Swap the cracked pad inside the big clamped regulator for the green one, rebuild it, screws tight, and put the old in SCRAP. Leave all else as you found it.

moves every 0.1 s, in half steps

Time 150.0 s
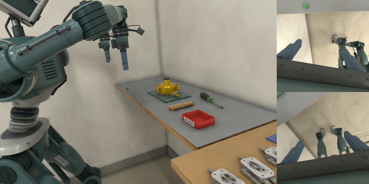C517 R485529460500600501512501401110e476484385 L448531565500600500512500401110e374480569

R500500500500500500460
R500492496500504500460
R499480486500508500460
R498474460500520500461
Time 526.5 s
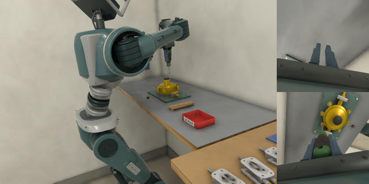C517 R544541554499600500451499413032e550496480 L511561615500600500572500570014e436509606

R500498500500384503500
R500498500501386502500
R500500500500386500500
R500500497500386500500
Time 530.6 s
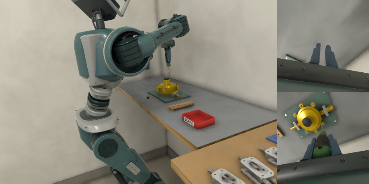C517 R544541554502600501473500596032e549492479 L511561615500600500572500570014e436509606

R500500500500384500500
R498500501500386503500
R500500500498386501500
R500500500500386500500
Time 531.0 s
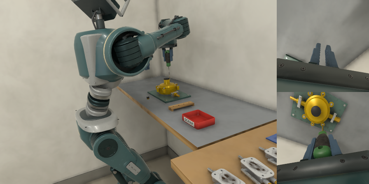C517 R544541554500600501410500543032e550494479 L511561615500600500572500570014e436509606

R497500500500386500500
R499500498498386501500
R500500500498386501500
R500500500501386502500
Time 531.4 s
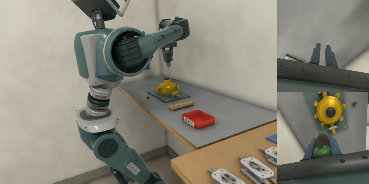C517 R544541554499600501409499460032e550495479 L511561615500600500572500570014e436509606

R500500500501384502500
R500500500498386501500
R500498500498386501500
R499498498500384500500
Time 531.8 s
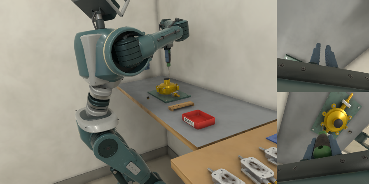C517 R544541554498600499471499404032e550497480 L511561615500600500572500570014e436509606

R500500500500384500500
R500500500498386501500
R500500500498386501500
R500500500500386500500
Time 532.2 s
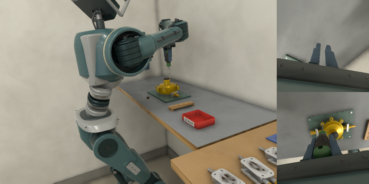C517 R544541554499600498544499410032e549497480 L511561615500600500572500570014e436509606

R500500500501394502500
R500506500500432500500
R502514499
R500512500500496500500
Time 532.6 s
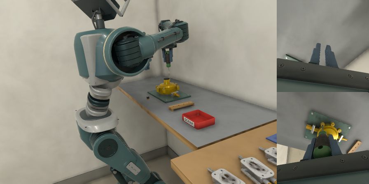C517 R544543554500600498582499443032e549498480 L511561615500600500572500570014e436509606

hold
hold
R500506500500548500500
R500506500500596500500
R500506500500616500500
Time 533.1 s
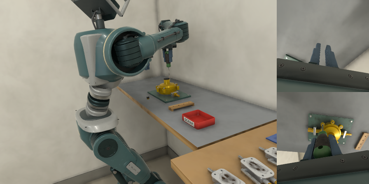C517 R544543554500600499559499419032e550498480 L511561615500600500572500570014e436509606

R500506500500616500500
R500506500500618500500
R500506500500616500500
R500506500500618500500
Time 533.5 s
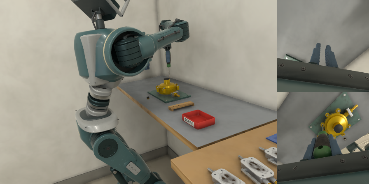C517 R544543554499600499478499403032e550497480 L511561615500600500572500570014e436510606

R498506501500616500500
R498506501500616500500
R500506503500616500500
R501506502502618499500
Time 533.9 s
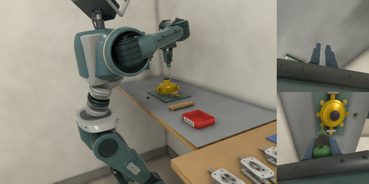C517 R544543554499600500412499453032e550496479 L511561615500600500572500570014e436509606

R498506501502616499500
R501506502502616499500
R501506502502618499500
R501506502502618499500
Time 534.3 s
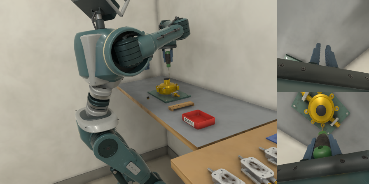C517 R544543554500600501407500536032e550495479 L511561615500600500572500570014e436509606

R501506502502616499500
R501506502502616499500
R501506502502618499500
R501506502500618497500
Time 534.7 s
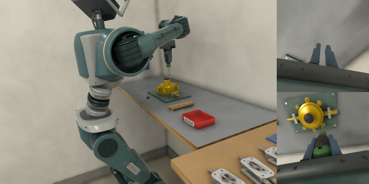C517 R544543554501600501466500594032e550493479 L511561615500600500572500570014e436509606

R501506502500616497500
R501506502500616497500
R501504502500610497500
R501498502502570499500
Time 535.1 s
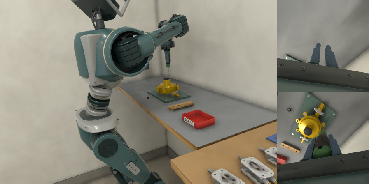C517 R544543554501600499547500588032e549492479 L511561615500600500572500570014e436510606

R503492500502518499500
R503490500500458500500
R501494502500412500500
R498498501500390500500
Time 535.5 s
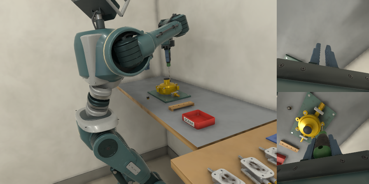C517 R545541554501600499535500594032e549492479 L511561615500600500572500570014e436510606

R499500498500386500500
R500500500500386500500
R498500501500386503500
R498500501498386501500
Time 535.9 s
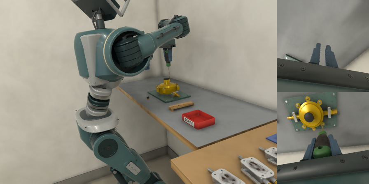C517 R544541554501600501444500583032e550493479 L511561615500600500572500570014e436509606

R500500500500386500500
R500500500500386500500
R500500500498386501500
R500500500498386501500
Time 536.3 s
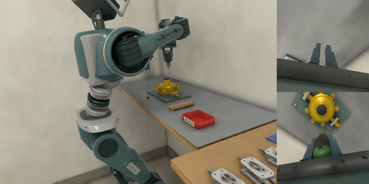C517 R544541554500600501401500512032e550495479 L511561615500600500572500570014e436509606

R500498500501384502500
R499498498501384502500
R499500498498386501500
R500500500498386501500
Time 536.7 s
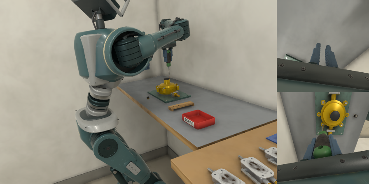C517 R544541554499600500426499432032e550496479 L511561615500600500572500570014e436509606

R498500501500386500500
R500500500500386500500
R499500498498386501500
R500500500498386501500
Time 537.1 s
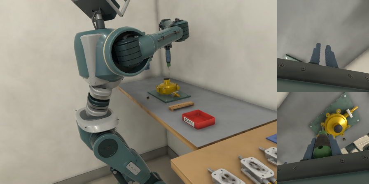C517 R544541554499600499502499400032e549497480 L511561615500600500572500570014e436509606

R500500500500386500500
R502498499501384502500
R502500499498392501500
R500508500498434501500
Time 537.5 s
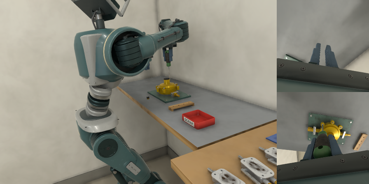C517 R544541554500600498576499435032e549498480 L511561615500600500572500570014e436509606

R498514501500476500500
R500510500
hold
hold
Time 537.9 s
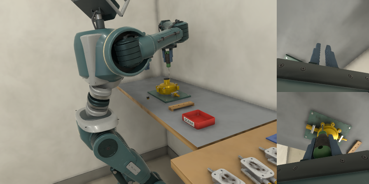C517 R544543554500600498583499444032e549498480 L511561615500600500572500570014e436509606

R500506500500548500500
R500506500500596500500
R500506500500614500500
R500506500500616500500
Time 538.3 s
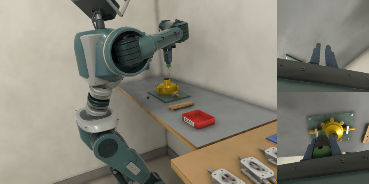C517 R544543554499600499541499409032e550498480 L511561615500600500572500570014e436509606

R500506500500616500500
R500506500500618500500
R500506500500616500500
R500506500500618500500
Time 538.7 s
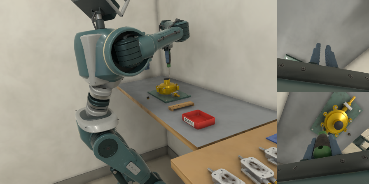C517 R544543554499600500458499409032e550497479 L511561615500600500572500570014e436509606

R498506501500616500500
R498506501500616500500
R500506503500616500500
R501506502502618499500
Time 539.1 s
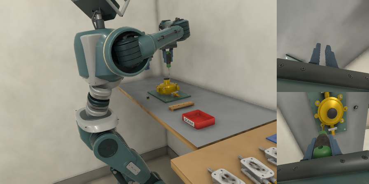C517 R544543554499600500404499472032e550496479 L511561615500600500572500570014e436509606

R501506502502618499500
R501506502502616499500
R501506502502616499500
R501506502502618499500
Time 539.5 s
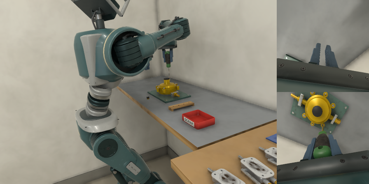C517 R544543554500600501411500545032e550495479 L511561615500600500572500570014e436509606

R501506502502618499500
R501506502502616499500
R501506502500616497500
R501506502500616497500
